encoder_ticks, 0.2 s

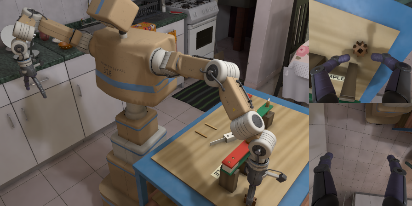R joints 136 40 -117 107 -84 32 61, 370 -311 1017, 0 0 -100, 0 100 0, 126, tips 0 -74 146, 0 74 147. L joints -43 116 -18 56 -36 48 -81, 248 739 855, 0 0 -100, 99 17 0, 44, tips 0 31 130, 0 -30 131. Torso joints 445. Base. Camera 883 846 1630, -65 -52 -55, -59 80 -6
3600,2505,713,3268,1094,2413,2740,126,0,-74,146,0,74,147,1563,3372,1847,2686,1639,2595,1121,44,0,31,130,0,-30,131,445,0,0,2048

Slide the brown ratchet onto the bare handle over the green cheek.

3600,2505,713,3268,1094,2413,2739,126,0,-74,146,0,74,147,1514,3356,1877,2681,1670,2579,1137,44,0,30,130,0,-30,131,445,0,0,2048
